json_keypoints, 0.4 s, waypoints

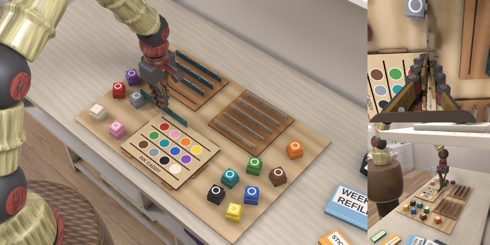R 579 -169 893, 1 1 -100, 85 -53 0, 2. Base. Camera -449 -526 2109, 61 18 -77, 20 -98 -7
{"arm": {"points": [578.0, -170.3, 1012.9, 569.8, -163.5, 892.9, 588.6, -175.4, 893.0]}, "base": [0.0, 0.0, 0.000]}

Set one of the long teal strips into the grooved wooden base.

{"arm": {"points": [458.0, -169.4, 1011.6, 450.8, -161.9, 891.6, 467.8, -172.7, 891.6]}, "base": [0.1, 0.0, 0.000]}
